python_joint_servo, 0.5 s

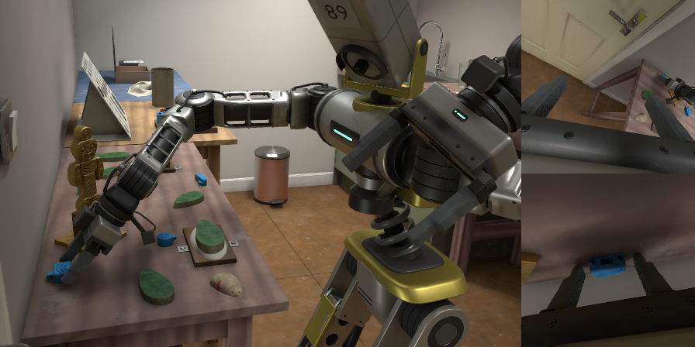R joints 89 18 -104 79 52 -58 -107, 627 -55 18, 64 4 -76, -7 100 0, 67. L joints 93 119 -44 125 -62 82 33, 278 411 316, 72 -14 -68, 14 -93 34, 110. Torso joints 407. Base. Camera 569 849 514, -31 -89 -33, -95 31 4
right.servo_j([1.545, 0.321, -1.814, 1.378, 0.903, -1.009, -1.863])
right.gripper.move(0.067)
left.servo_j([1.619, 2.084, -0.761, 2.190, -1.087, 1.429, 0.568])
left.gripper.move(0.110)
torso.move(0.407)
base.move(0.000, 0.000, 0.000)

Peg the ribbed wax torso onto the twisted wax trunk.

right.servo_j([1.544, 0.319, -1.814, 1.377, 0.900, -1.012, -1.857])
right.gripper.move(0.010)
